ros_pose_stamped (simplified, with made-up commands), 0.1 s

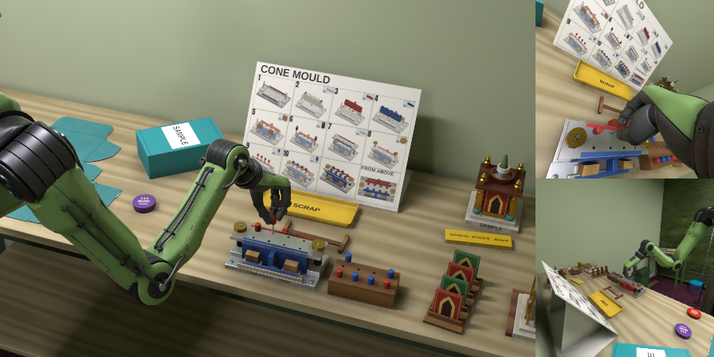R 562 -254 113, 0 -17 -98, 100 -8 1, 7, tips 15 35 124, 24 56 126, 6 58 126, -10 41 61. Base. Camera -489 -1147 1180, 62 54 -57, 66 -75 1
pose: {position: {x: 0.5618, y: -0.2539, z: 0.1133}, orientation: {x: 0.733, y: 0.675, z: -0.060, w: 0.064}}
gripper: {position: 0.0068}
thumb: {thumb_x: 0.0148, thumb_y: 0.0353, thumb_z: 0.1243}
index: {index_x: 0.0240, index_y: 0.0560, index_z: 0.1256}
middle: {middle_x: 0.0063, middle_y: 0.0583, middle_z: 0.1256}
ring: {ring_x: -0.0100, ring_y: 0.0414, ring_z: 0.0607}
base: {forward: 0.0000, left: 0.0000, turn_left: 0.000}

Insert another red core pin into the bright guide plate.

pose: {position: {x: 0.5619, y: -0.2541, z: 0.1052}, orientation: {x: 0.730, y: 0.678, z: -0.060, w: 0.064}}
gripper: {position: 0.0000}
thumb: {thumb_x: 0.0159, thumb_y: 0.0398, thumb_z: 0.1230}
index: {index_x: 0.0233, index_y: 0.0535, index_z: 0.1242}
middle: {middle_x: 0.0062, middle_y: 0.0563, middle_z: 0.1239}
ring: {ring_x: -0.0099, ring_y: 0.0414, ring_z: 0.0606}
